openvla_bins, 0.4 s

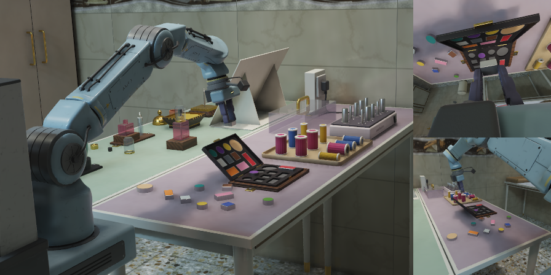R 59 -54 1984, 24 96 11, 50 -22 84, 26. Camera 1375, -5 -97 -23

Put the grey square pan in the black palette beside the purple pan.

174 156 93 128 132 129 70
